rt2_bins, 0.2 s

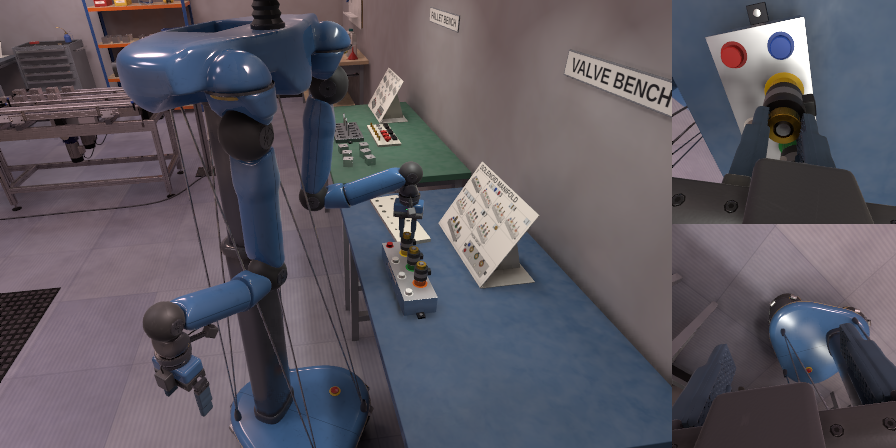R 43 -513 152, 0 0 -100, -99 12 0, 94. L 311 305 142, 0 0 -100, 99 15 0, 27. Base. Camera 604 -958 959, -35 78 -52, 92 38 -3

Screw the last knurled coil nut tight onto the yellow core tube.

0 128 128 128 128 128 128 0 129 128 128 128 128 49 255 128 128 128
